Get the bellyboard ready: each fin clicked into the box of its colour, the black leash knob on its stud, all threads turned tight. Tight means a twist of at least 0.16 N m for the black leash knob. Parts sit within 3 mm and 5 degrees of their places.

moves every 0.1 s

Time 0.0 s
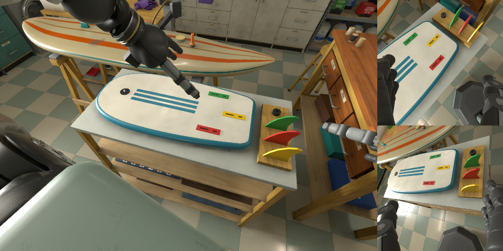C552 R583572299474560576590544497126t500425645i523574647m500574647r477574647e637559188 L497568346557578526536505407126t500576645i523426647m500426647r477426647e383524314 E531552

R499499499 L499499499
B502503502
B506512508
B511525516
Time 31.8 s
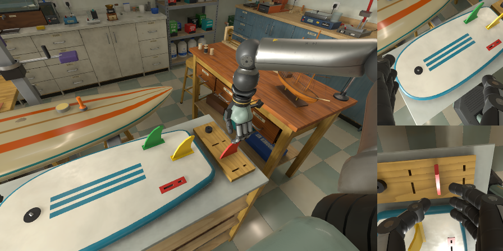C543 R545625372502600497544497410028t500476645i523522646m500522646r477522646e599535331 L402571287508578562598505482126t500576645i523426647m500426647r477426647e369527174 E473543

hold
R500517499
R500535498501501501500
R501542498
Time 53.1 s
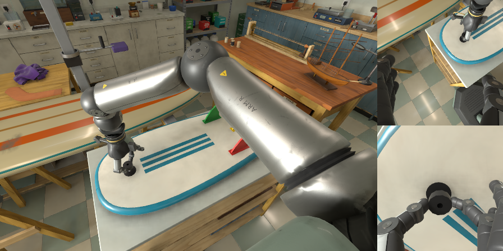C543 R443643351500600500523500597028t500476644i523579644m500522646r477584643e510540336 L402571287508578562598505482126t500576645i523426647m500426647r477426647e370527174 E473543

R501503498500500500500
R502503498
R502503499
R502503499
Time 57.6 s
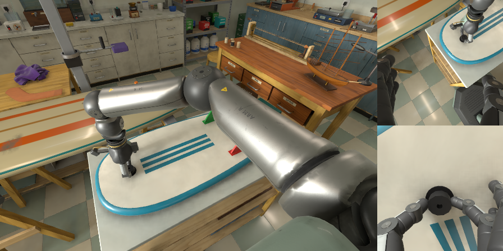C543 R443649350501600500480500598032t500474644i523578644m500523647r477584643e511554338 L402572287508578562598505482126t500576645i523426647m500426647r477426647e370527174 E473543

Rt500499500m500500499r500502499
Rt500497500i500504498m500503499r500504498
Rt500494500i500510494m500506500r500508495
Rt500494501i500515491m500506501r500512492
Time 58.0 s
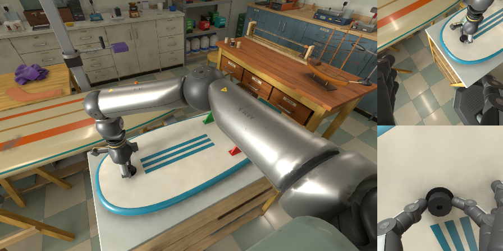C543 R443649350501600500480500598037t500471644i523583643m500526646r477588641e511554338 L402572287508578562598505482126t500576645i523426647m500426647r477426647e370527174 E473543

Rt500497501i500516490m500504501r500512491
R502499500500496500500i500513491
R502499500500477500500i500508494r500506495
R501499499500457501500i500505496r500504496
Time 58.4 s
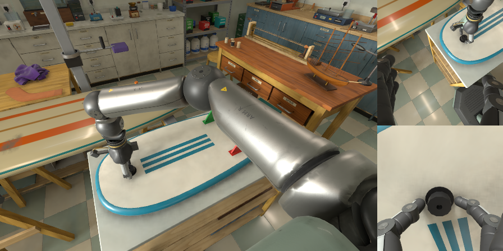C543 R443649350501600500465501594044t500468645i523599632m500530647r477600632e511553338 L402572287508578562598505482126t500576645i523426647m500426647r477426647e370527174 E473543

R501498499500448501500e497486498
R502499499500446500500r500502498
R502498500500446500500r500504496
R502499499499446500500r500504496e494486495
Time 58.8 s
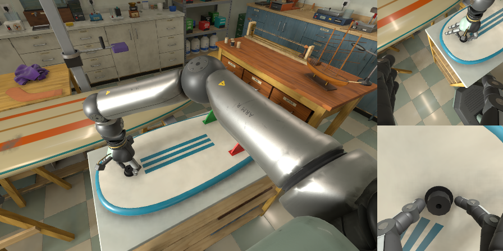C543 R443648350500600500408500540044t500468645i523602629m500530647r477599632e510547337 L402572287508578562598505482126t500576645i523426647m500426647r477426647e370527174 E473543

R502499500499446500500
R502498500500446500500
R501498500500446500500
R502499500500445500500
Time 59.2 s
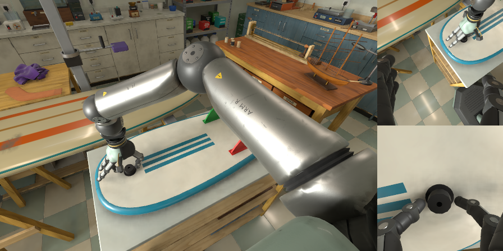C543 R443647350500600501409501459044t500468645i523602629m500530647r477599632e508540335 L402571287508578562598505482126t500576645i523426647m500426647r477426647e370527174 E473543

R502499499499446500500e497494497
R501499499499446500500e498500499
R501499500499446500500e500501500
R501499500500447500500e500501500
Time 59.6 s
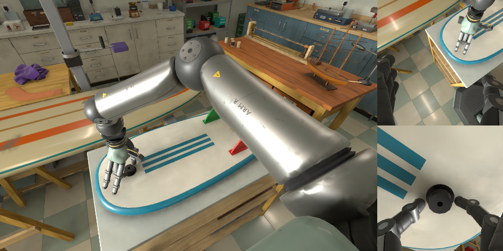C543 R443647350500600500468500405044t500468645i523602629m500530647r477599632e507538335 L402571287508578562598505482126t500576645i523426647m500426647r477426647e370527174 E473543

R501499500500446501500e498500499
R501499499499445500500e499500499
R502499499500446500500e498501499
R502500499500446500500e499503500
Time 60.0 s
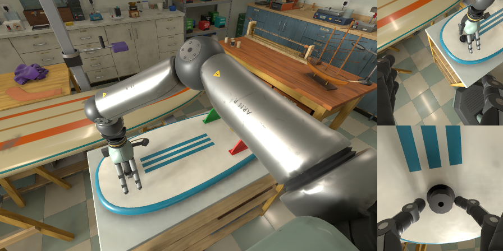C543 R443647350500600500547500412044t500468645i523602629m500530647r477599632e508538335 L402571287508578562598505482126t500576645i523426647m500426647r477426647e370527174 E473543

R502499500500445500500e498501499
R501499500499446500500e499500499
R501499500499446500500e498501499
R501499500500446501500e497502499
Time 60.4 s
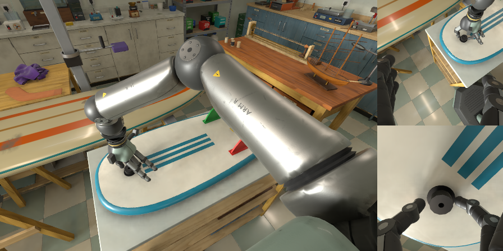C543 R443647350500600500597500474044t500468645i523602629m500530647r477599632e507538334 L402571287508578562598505482126t500576645i523426647m500426647r477426647e370527174 E473543

R501499499500445501500e498500499
R502499499500445500500e498501499
R502499499500446500500e498502499
R501500500499446500500e498502499
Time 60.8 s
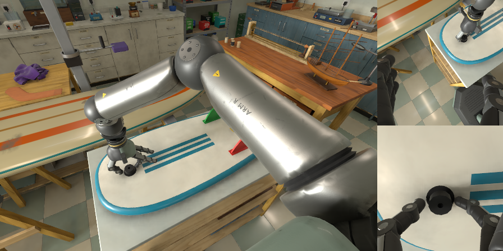C543 R443647350500600500584500554044t500468645i523602629m500530647r477599632e507538334 L402571287508578562598505482126t500576645i523426647m500426647r477426647e370527174 E473543

R501499500499446500500e496498497
R501499499500449500500
R501499499500468500500
hold
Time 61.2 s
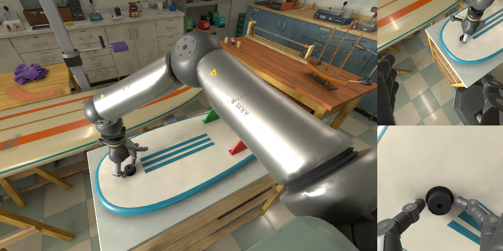C543 R443647350501600500531500595044t500468645i523602629m500530647r477599632e506535333 L402571287508578562598505482126t500576645i523426647m500426647r477426647e370527174 E473543

R502499500500498501500
R502499500500500501500t500502500m500498500r500504497
Rt500506500m500495500
Rt500509500m500492500
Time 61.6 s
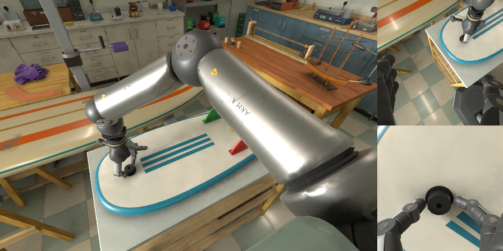C543 R443647350500600500530500595041t500470645i523602629m500528647r477601631e506535333 L402571287508578562598505482126t500576645i523426647m500426647r477426647e370527174 E473543

Rt500511500m500490500
Rt500506499m500492498r500499500
Rt500512495i500497503m500481493r500496503
Rt500520491i500494505m500470485r500494505
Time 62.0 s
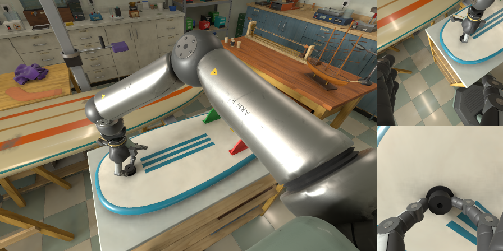C543 R443647350500600500530500595030t500475645i523602630m500523646r477600631e506535333 L402571287508578562598505482126t500576645i523426647m500426647r477426647e370527174 E473543

Rt500522491i500493506m500468485r500494505
Rt500524491i500494505m500467485r500494505
Ri500494505r500493505
Ri500494505r500493504
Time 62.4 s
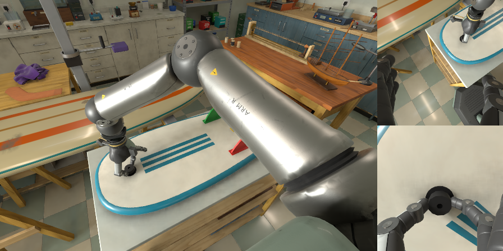C543 R443647350500600500530500595028t500476645i523594636m500522646r477593637e506535333 L402571287508578562598505482126t500576645i523426647m500426647r477426647e370527174 E473543

Rr500493504
Ri500497502r500493504
R501498500500504500500i500499501r500493504
R501499500500523500500r500493504
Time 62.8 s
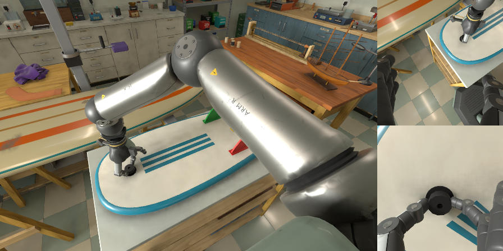C543 R443647350500600500532500595028t500476645i523588641m500522646r477585642e506535333 L402571287508578562598505482126t500576645i523426647m500426647r477426647e370527174 E473543

R501499500500543500500r500493503
R501499499500552500500
R501499499501555500500
R501499499501554500500
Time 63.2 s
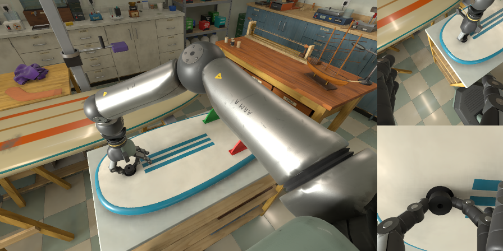C543 R443647350500600500587500549028t500476645i523589640m500522646r477578645e508541336 L402571287508578562598505482126t500576645i523426647m500426647r477426647e370527174 E473543

R501499499500553500500
R501499499500554500500
R500499499501554500500
R500499499501555500500t500522491m500465483
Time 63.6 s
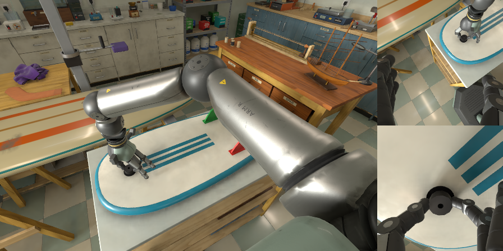C543 R443647350500600500595500470028t500477644i523589640m500523646r477577645e510548338 L402571287508578562598505482126t500576645i523426647m500426647r477426647e370527174 E473543

R500499499501555501500e501505501
R500499499501554501500e498497498
R500499499500554501500e499499499
R499499499500554500500e497501499
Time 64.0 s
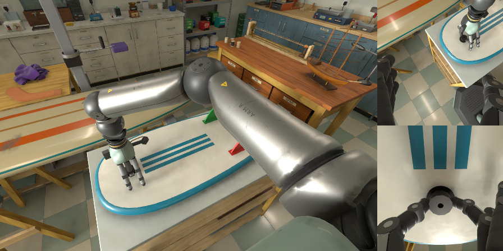C543 R443648350500600500542500409028t500477644i523589640m500523646r477577645e511550338 L402571287508578562598505482126t500576645i523426647m500426647r477426647e370527174 E473543

R499499499501554500500e497500499
R499499499501554500500e498499500
R499499499501554501500e499499500
R499499500501554500500e497499499
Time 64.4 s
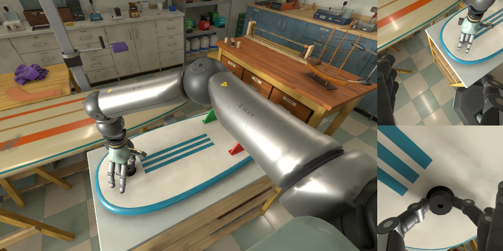C543 R443648350500600500462500408028t500477644i523589640m500522646r477577645e511550338 L402571287508578562598505482126t500576645i523426647m500426647r477426647e370527174 E473543

R499499500501554500500e497501499
R499499500501554500500e498500500
R499499501501554500500e497502499
R499499501501554500500e497502499
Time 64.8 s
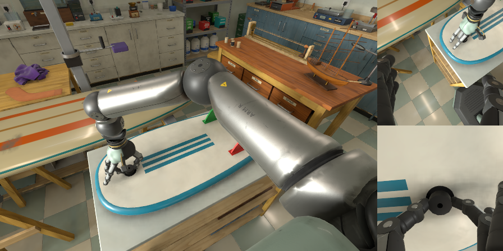C543 R443648350501600500406501466028t500476645i523589640m500522646r477577645e511550338 L402571287508578562598505482126t500576645i523426647m500426647r477426647e370527174 E473543

R500499501501553500500e497496499
R500499501501553500500e498498500
R500499501501555500500e497501498
R500499501501555500500e498500500
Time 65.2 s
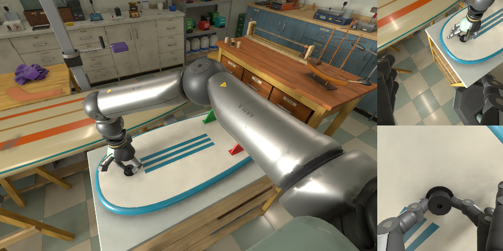C543 R443648350500600500411500545028t500476645i523589640m500521646r477577645e511550338 L402571287508578562598505482126t500576645i523426647m500426647r477426647e370527174 E473543

R501499501501554500500m500467484e498501499
R501499500501553500500
R501499500500550500500t500518494m500474490
R501499500500532500500t500506498m500491497
